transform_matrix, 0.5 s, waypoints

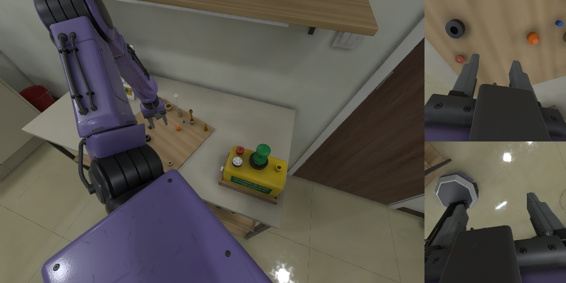R 416 -568 465, 0 0 -100, 0 -100 0, 94. L 264 612 120, 0 -1 -100, 92 -39 1, 49. Base. Head 48 56. Camera 98 53 747, 37 42 -83, 74 -67 0
right matrix: 1.000 0.001 0.000 0.416 0.001 -1.000 0.000 -0.568 0.000 0.000 -1.000 0.465; gripper: 0.094
left matrix: 0.388 0.922 0.001 0.264 0.922 -0.388 -0.012 0.612 -0.010 0.005 -1.000 0.120; gripper: 0.049
base: 0.000 0.000 0.000
head: 0.839 0.977

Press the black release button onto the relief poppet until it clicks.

right matrix: 1.000 0.001 0.000 0.416 0.001 -1.000 -0.001 -0.568 0.000 0.001 -1.000 0.465
left matrix: 0.345 0.938 -0.003 0.239 0.938 -0.345 0.004 0.711 0.003 -0.004 -1.000 0.062
